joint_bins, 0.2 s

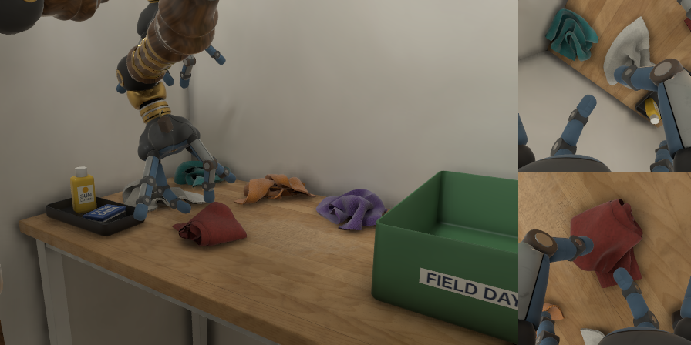R joints -20 24 -49 57 5 -99 -29, 467 62 70, 2 -47 -88, -3 88 -48, 45, tips 0 -33 179, 145 0 158, 0 32 179, -141 0 162. L joints -46 13 54 108 -9 -103 63, 639 252 299, 21 0 -98, -25 -97 -6, 41, tips 0 30 179, 146 0 158, 0 -30 179, -144 0 160. Torso joints 688. Base. Camera -181 -481 339, 83 50 -25, 52 -86 0

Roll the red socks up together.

147 118 122 152 126 128 121 66 128 128 128 128 128 128 128 128 128 129 128 129 128 128 128 128 128 128 128 53 128 128 128 128 128 128 128 128 128 128 128 128 128 128 128 128
